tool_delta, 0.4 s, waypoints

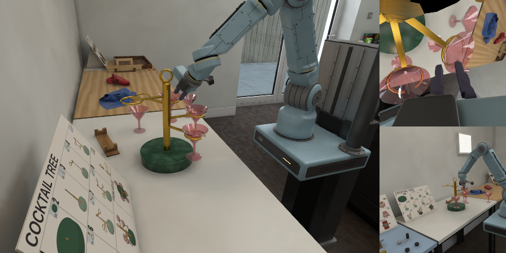R -23 301 890, -42 81 41, -60 -59 54, 22. Camera 524, 1 43 90, 100 -3 0

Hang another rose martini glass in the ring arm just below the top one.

R452534495500485521500
